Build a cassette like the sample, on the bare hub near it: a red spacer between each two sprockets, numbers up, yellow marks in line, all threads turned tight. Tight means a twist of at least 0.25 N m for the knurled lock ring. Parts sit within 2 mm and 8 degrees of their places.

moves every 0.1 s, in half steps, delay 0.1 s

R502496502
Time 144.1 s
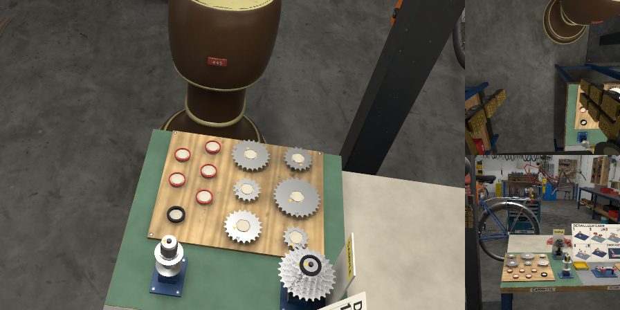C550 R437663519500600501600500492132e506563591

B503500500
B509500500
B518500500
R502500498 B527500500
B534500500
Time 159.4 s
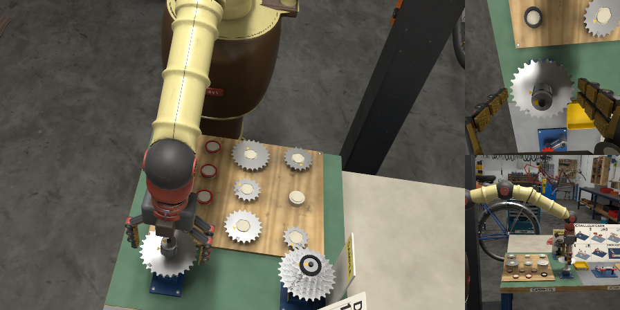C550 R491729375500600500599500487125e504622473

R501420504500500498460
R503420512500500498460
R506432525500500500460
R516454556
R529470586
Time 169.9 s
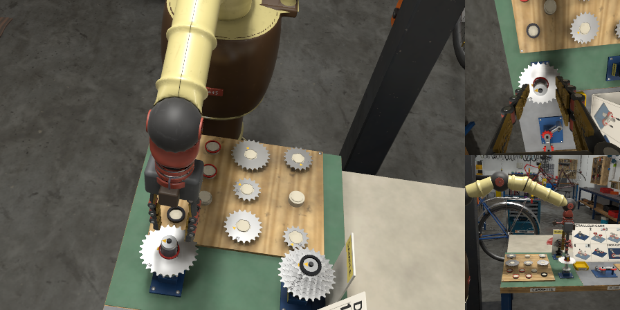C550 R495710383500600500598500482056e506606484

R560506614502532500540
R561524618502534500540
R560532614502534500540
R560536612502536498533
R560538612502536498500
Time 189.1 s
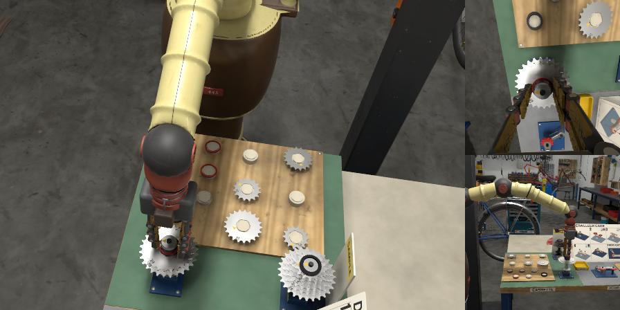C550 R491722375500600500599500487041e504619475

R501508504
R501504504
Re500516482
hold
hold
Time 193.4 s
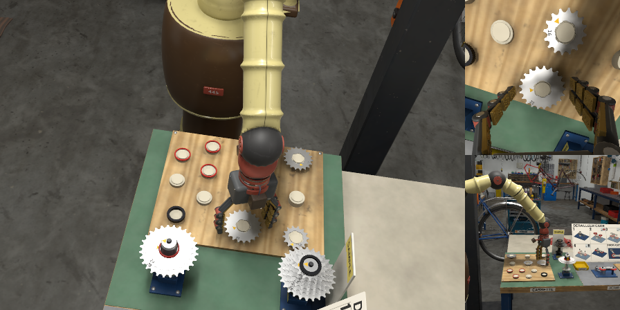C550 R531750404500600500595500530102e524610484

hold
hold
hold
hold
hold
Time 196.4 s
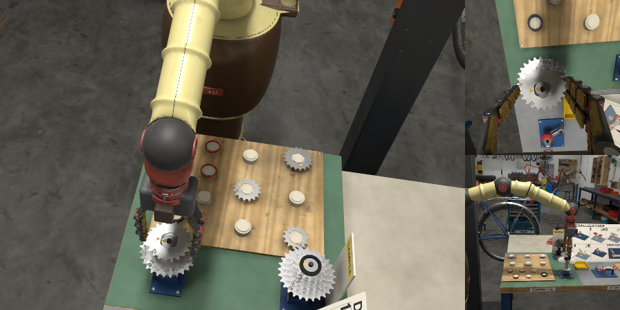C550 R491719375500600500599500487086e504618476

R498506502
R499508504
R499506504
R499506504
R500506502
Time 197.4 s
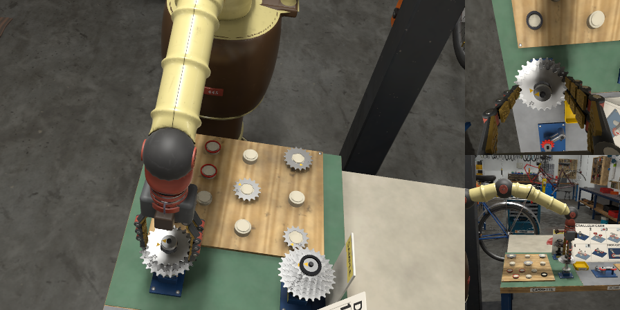C550 R491725375500600500599500487086e504620474

R498506502
hold
hold
R499500504500500500510
R499498504
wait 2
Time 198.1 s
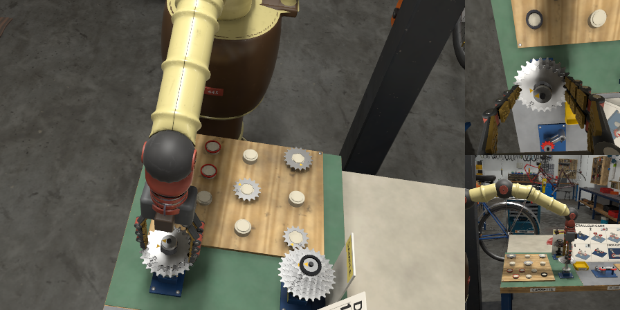C550 R491726375500600500599500487087e504621474

hold
hold
hold
hold
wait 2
R500480502
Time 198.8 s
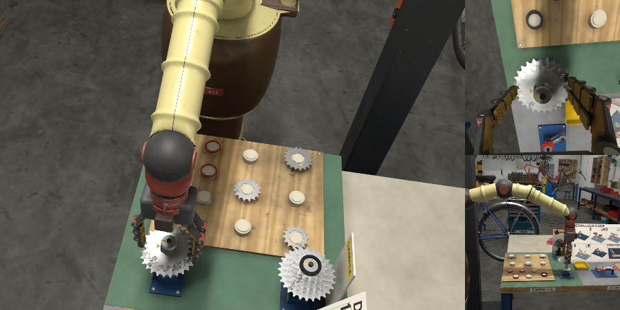C550 R491726375500600500599500487097e504621474

R500460502
R499434504
R501420514500500500460
R509430539
R517456566
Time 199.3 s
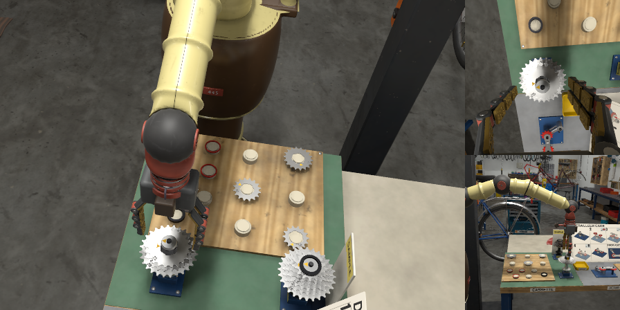C550 R491713376500600500599500487097e504615477

R525492595
R529514610
R530534618
R529542614
R529552612
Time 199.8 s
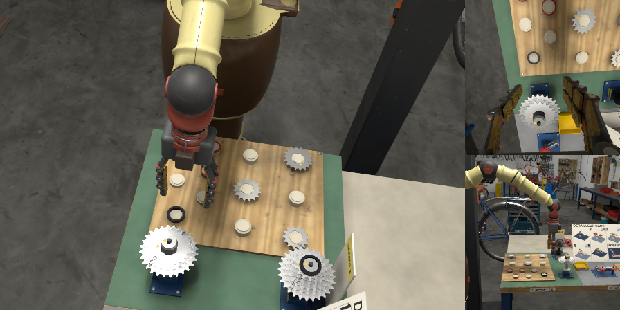C550 R499715402499600499599501487074e508596494

R526556609
R526558609
R528560607
R526562599
R522560589
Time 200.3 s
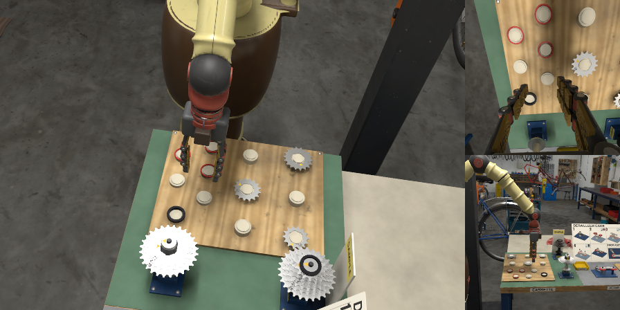C550 R506731430499600500599501487057e511589506

R516554572
R512546555
R507532533
R504520518
R500508508
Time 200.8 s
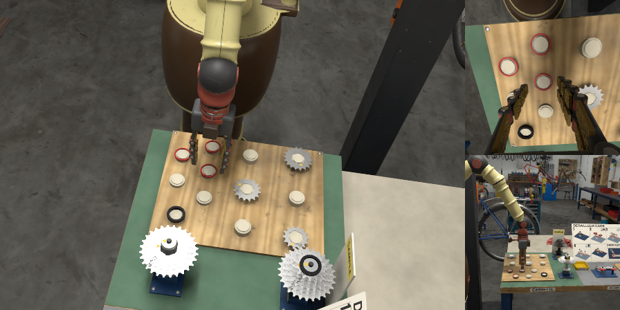C550 R510743444500600500599500487057e513590508

hold
hold
hold
R500506502
R502516500
R502522500
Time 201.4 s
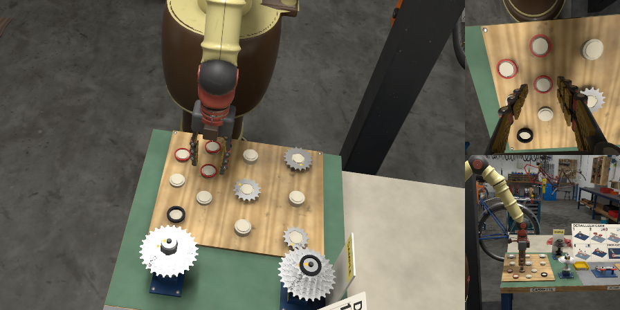C550 R510745445500600500599500487057e513590507

R500522500500500498477
R498516502
R497508503
R498502502
hold
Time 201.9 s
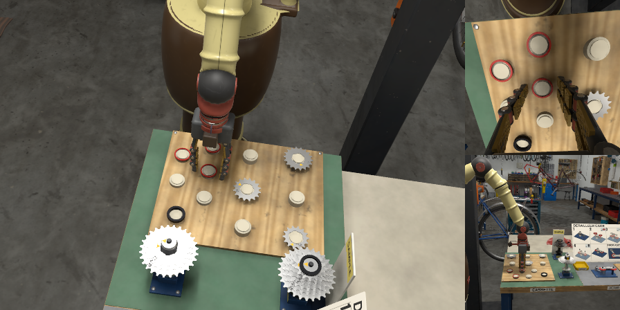C550 R511750444501600500599500487057e513594504

hold
Re502494483
hold
hold
hold
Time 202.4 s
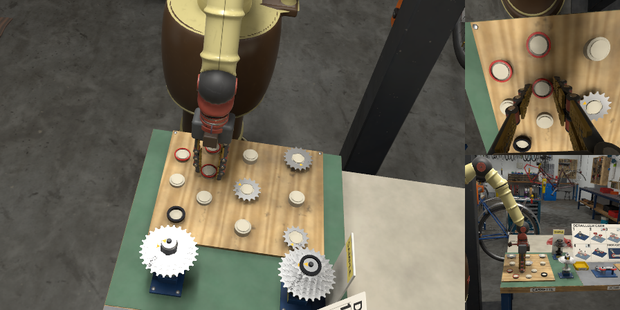C550 R511750444500600500599500487041e513593503

hold
R498480500
R495462495
R490436472
R482420449
R477412425
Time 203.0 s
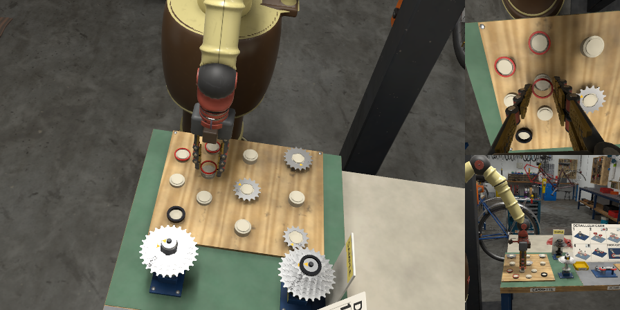C550 R510744442500600500599500487041e513590506

R472418410
R470426400
R469432396
R468436394
R468440392
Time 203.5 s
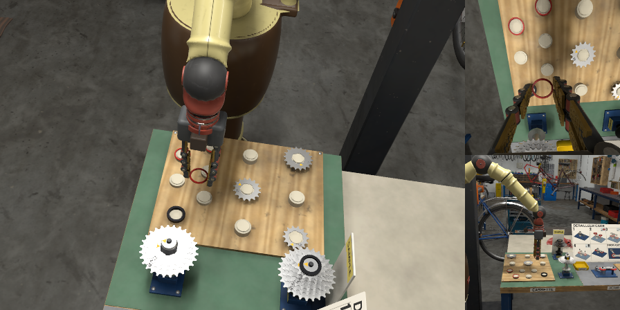C550 R503724418501600501599499487041e510590502

R466448391
R465456389
R466468391
R469482396
R476506417
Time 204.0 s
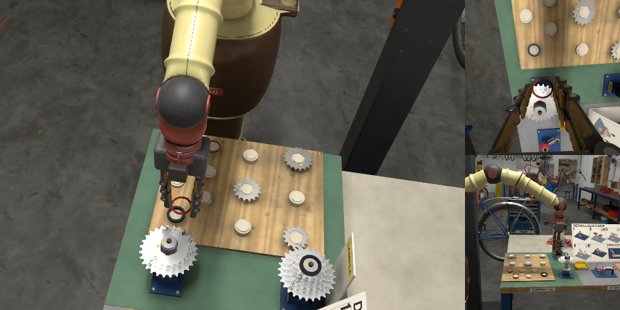C550 R495711389501600501599500487041e506603486

R483522440
R490528472
R496520491
R498510502
R500500502498500500500
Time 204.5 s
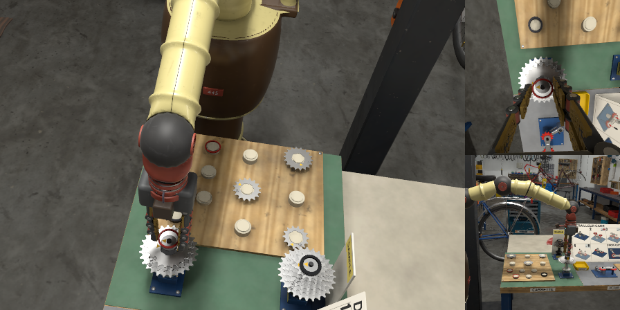C550 R491716375500600501599500487041e504616476

R500498502
hold
hold
hold
hold
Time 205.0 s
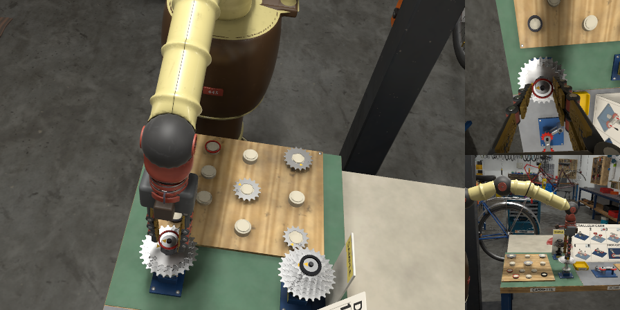C550 R491717375500600500599500487041e504617476

R499498504
R499502504
R499506504
R498508502
R498506502
R498506502
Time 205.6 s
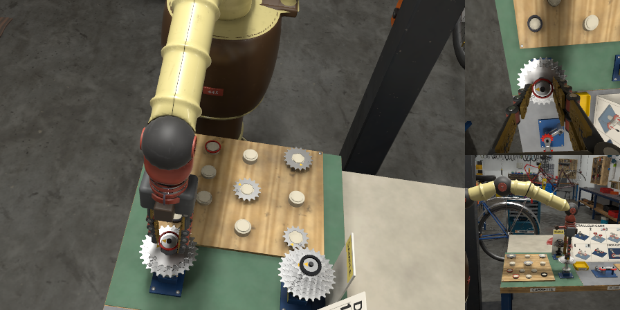C550 R491718375500600500599500487041e504617476

R498506502
R499506504
R499506504
R499506504
R499506504
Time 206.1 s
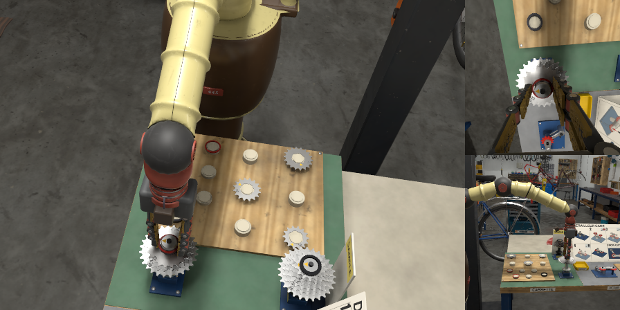C550 R491721375500600500599500487041e504618475

R499506504
R499508504
R499506504
hold
hold
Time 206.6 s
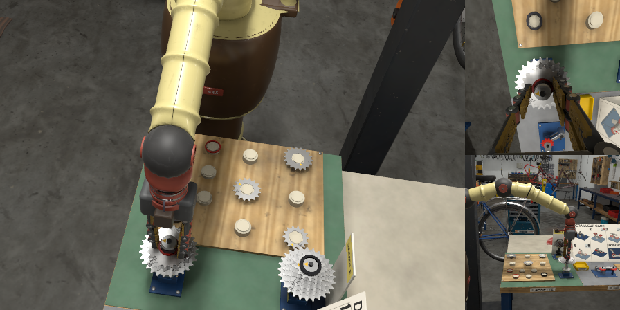C550 R491723375500600500599500487041e504619475

R499498504500500500510
hold
hold
hold
R498496502
hold
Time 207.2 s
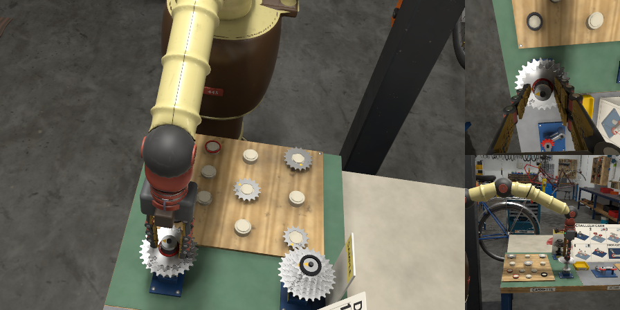C550 R491723375500600500599500487051e504619475

hold
hold
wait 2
R501480504
R501462504
R504442509
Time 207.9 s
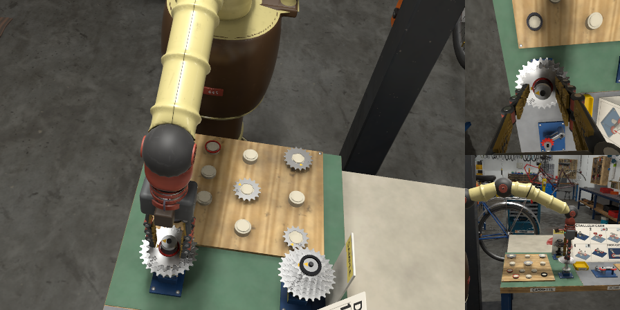C550 R491721375500600500599500487051e504619475

R513440522500500500539
R539454547500494500500
R565476572500486500500
R583496590500478500500
R587508595502472500500
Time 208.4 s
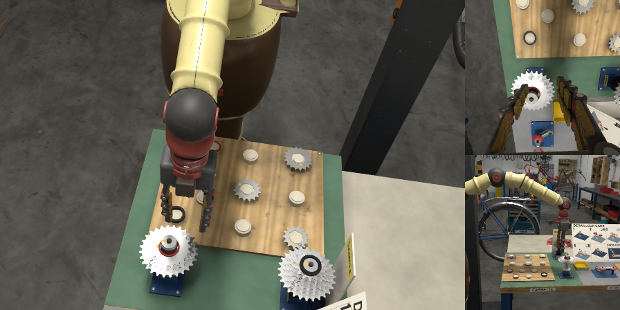C550 R501711386500600499600500494059e508606484

R587520595502470500500
R584526594502470500500
R584528594502470500500
R584530594502470500500
R584534594502468498500
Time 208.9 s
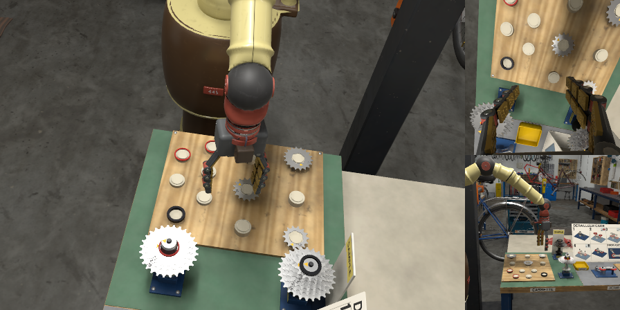C550 R524718410499600499598501521090e519592499

R582536594502468498500
R582536594502470498500
R582538594502470500500
R582540592502470500500
R582544590502468498500
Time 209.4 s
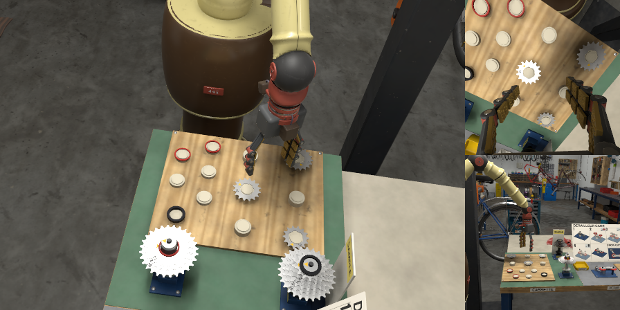C550 R546728435499600500588501547090e529587509

R576544585500470498500
R571544580500470498500
R558540569502474498500
R544534552502478498500
R526526533502484498500
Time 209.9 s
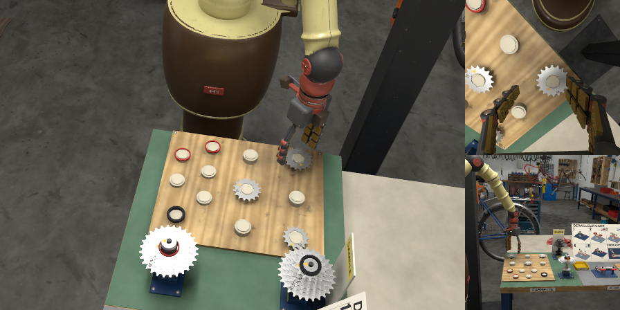C550 R565740455499600500573501568090e539587515

R514516517502488498500
R504508509
R501500504500498500500
hold
hold
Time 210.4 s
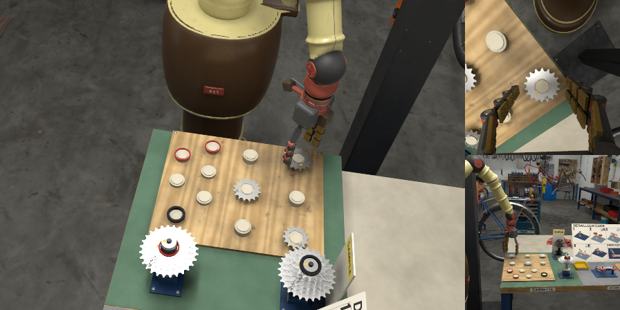C550 R568744458499600500567500574090e542589514

R498506500
R500514498
R500522498
R500520498500500498478
R498516502
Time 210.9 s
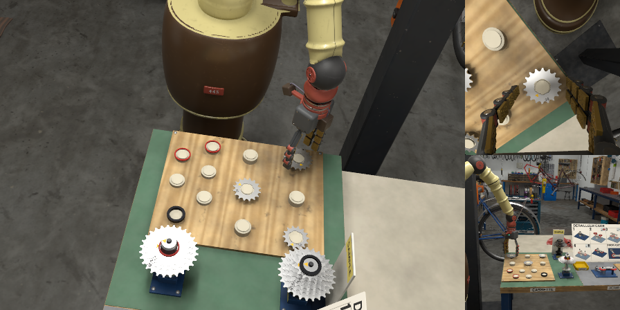C550 R568748457500600500568500574090e543591512

R498506502
R498500502
hold
hold
hold
